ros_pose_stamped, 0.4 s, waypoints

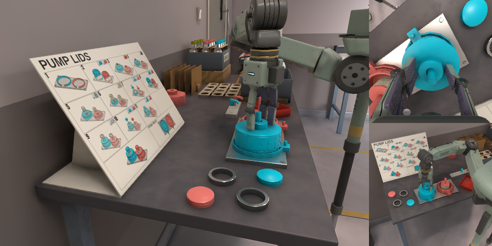R 549 173 87, 0 0 -100, 76 65 0, 53. Base. Camera 712 797 315, 4 -94 -35, -100 -3 -2
pose: {position: {x: 0.5494, y: 0.1729, z: 0.0868}, orientation: {x: -0.418, y: -0.908, z: 0.001, w: 0.001}}
gripper: {position: 0.0533}
base: {forward: 0.0000, left: 0.0000, turn_left: 0.000}

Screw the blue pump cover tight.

pose: {position: {x: 0.5495, y: 0.1732, z: 0.0869}, orientation: {x: 0.035, y: -0.999, z: 0.002, w: 0.001}}
base: {forward: 0.0005, left: -0.0003, turn_left: 0.000}
